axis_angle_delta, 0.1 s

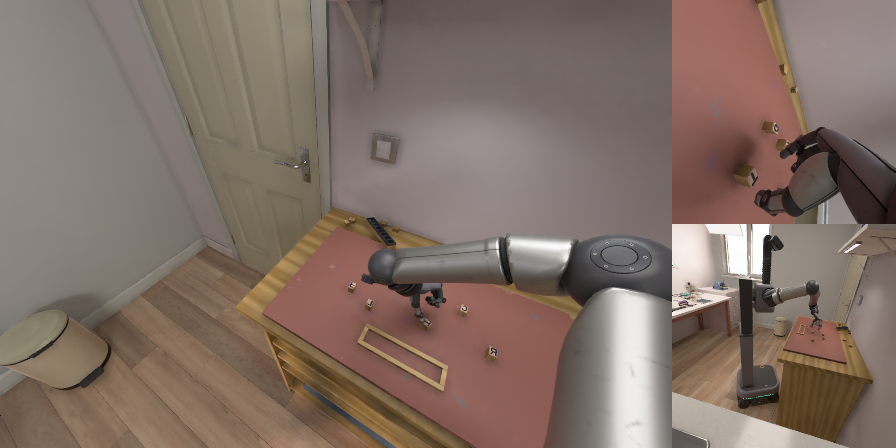R 431 -224 923, -40 -31 -86, 61 -79 0, 31, tips 13 9 104, 13 69 105, 5 36 62, -9 34 55. Base. Head 0 40. Camera 136 -1 1441, 76 0 -64, 0 -100 0

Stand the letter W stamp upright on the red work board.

position: 4.2 -2.3 1.2; rotation: 0.47 -0.69 -0.55 12.1; thumb: 0.0 0.0 0.0; index: 0.0 0.0 0.0; middle: 0.0 0.0 0.1; ring: 0.0 0.0 0.0
base: 0.0 0.0 0.0
head: 0.1 0.0
